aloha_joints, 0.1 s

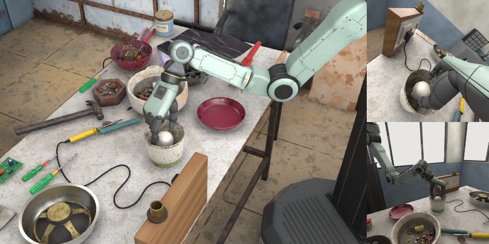R joints 19 29 88 30 -93 -48, 688 -94 118, 0 0 -100, 80 60 0, 37, tips 19 17 149, 19 95 150, 8 53 81, -13 50 72. Torso joints 635. Camera 922 969 1104, -20 -73 -66, -96 29 -2
[0.337, 0.500, 1.528, 0.521, -1.616, -0.840, 0.33, 0.019, 0.017, 0.149, 0.019, 0.095, 0.150, 0.008, 0.053, 0.081, -0.013, 0.050, 0.072, 0.635]

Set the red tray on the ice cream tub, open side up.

[0.337, 0.535, 1.578, 0.526, -1.692, -0.797, 0.33, 0.019, 0.018, 0.149, 0.019, 0.096, 0.150, 0.008, 0.053, 0.088, -0.013, 0.049, 0.079, 0.635]
